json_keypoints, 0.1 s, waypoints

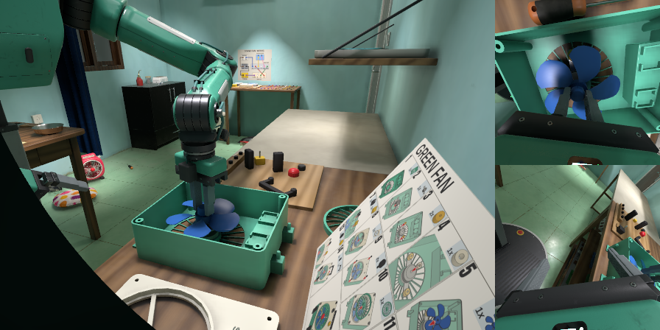R 268 -3 863, -13 81 -57, 60 52 61, 110. L 516 161 841, 0 -1 -100, 99 -15 0, 26. Base. Camera 864 -256 1153, -46 81 -37, 87 49 -1
{"right": {"points": [283.8, -100.5, 931.4, 229.0, -37.1, 823.7, 306.5, 31.0, 902.8]}, "left": {"points": [516.1, 161.9, 961.3, 539.4, 157.7, 841.4, 493.5, 164.9, 841.2]}, "base": [0.0, 0.0, 0.000]}

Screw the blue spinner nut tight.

{"right": {"points": [284.0, -100.2, 931.1, 229.3, -36.6, 823.5, 306.7, 31.3, 902.8]}, "left": {"points": [516.3, 161.8, 961.5, 524.3, 155.1, 841.5, 508.1, 166.9, 841.4]}}
